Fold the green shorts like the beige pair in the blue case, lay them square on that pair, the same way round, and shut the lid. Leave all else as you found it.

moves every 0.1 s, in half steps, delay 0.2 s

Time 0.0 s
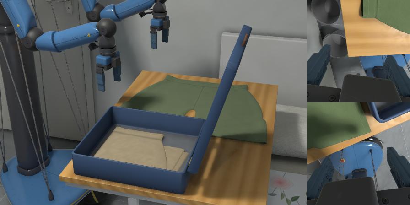C528 R455687648500600500449500414094e380645669 L507682750500600500449500414094e431647765

hold
R499490491499500497500
R500476477496498494500
R502462462495496490500
R501454453494496487500
R501448447492496486500
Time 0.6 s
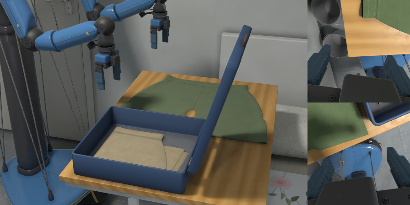C528 R456683644503600498450500414094e380645668 L507682750500600500449500414094e432647765

R500444442491496484500
R501440441491496484500
R500440442491496484500
R502444445491496484500
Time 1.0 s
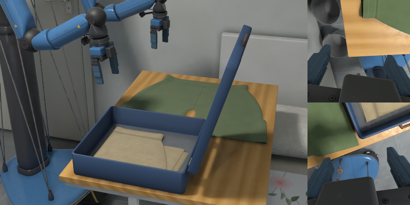C528 R456671632515599493452501412094e379645665 L507682750500600500449500414094e432647765

R503448448490496486500
R503452452492496488500
R500458460493498489500
R499472474497498492500
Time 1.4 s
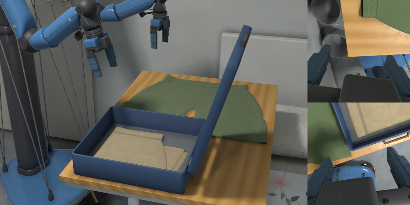C528 R456659620527596487456500410094e380644661 L507682750500600500449500414094e432647765

hold
hold
hold
R500500500
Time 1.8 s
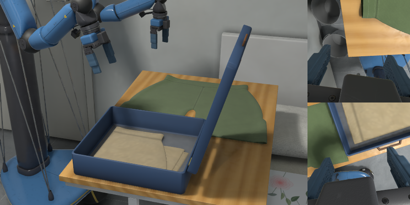C528 R456654616531594486457501410094e381643658 L507682750500600500449500414094e432647765

hold
R500508500e500510500 L500508500e500510500
R500524500e499524502 L500522500e500524500
R500538500e499536502 L500536500e500536500
R500546500e497542503 L500548500e497542501
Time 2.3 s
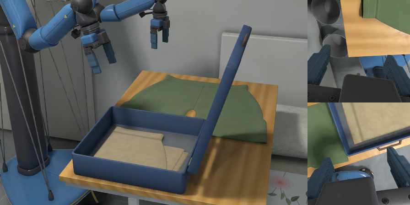C528 R456655616531594486457500410094e381644659 L507683750500600500449500414094e432647765

R500548500e497544503 L500550500e497542501
R500546500e497542503 L500546500e497542501
R500540500e499540502 L498540499e500540500
R499536502e500540500 L497536501e500540500
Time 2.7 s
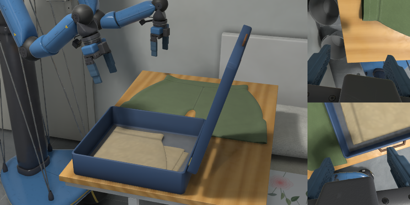C528 R456665616531594486457500410094e380653659 L507693750500600500449500414094e431656765

R499536502e500540500 L499536502e500540500
R500540500e500540500 L500540500e500540500
R500540500e500540500 L500540500e500540500
R498534499e503540499 L500534500e502540501
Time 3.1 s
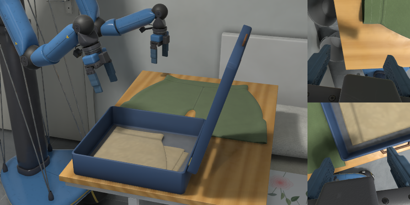C528 R456674616531594486457500410094e380662659 L506701750500600500449500414094e431665765

R498524499e505536498 L500524500e504538500
hold
hold
hold
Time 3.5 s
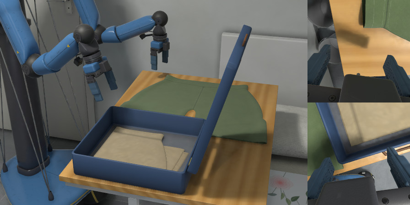C528 R456682616531594486457500410094e381670659 L507709750500600500449500414094e431674765

hold
hold
R502508533499498502492 L502502494500498500495
R502518567500496504481 L507504488500494500489
